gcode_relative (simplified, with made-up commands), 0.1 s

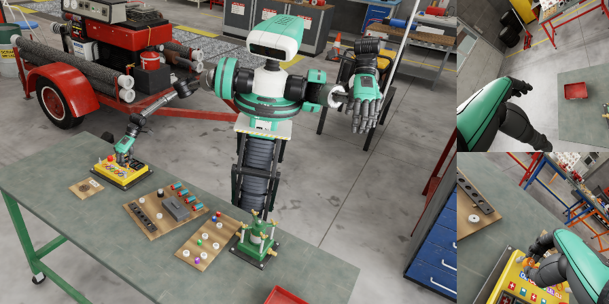R 292 -612 114, 1 0 -100, 93 -38 1, 12, tips 15 34 124, 24 61 125, 6 60 125, -10 43 56, -22 42 51. L 537 288 643, 0 0 -100, -99 -12 0, 96, tips 15 12 123, 21 -106 124, 4 -106 125, -13 -107 122, -28 -104 102. Base. Camera 1516 68 1103, -82 -13 -55, -20 98 7

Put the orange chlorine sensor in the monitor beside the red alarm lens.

T1 G91 G1 X-6.3 Y-22.7 Z-1.6 A0.0 B0.0 C0.0 S0.0
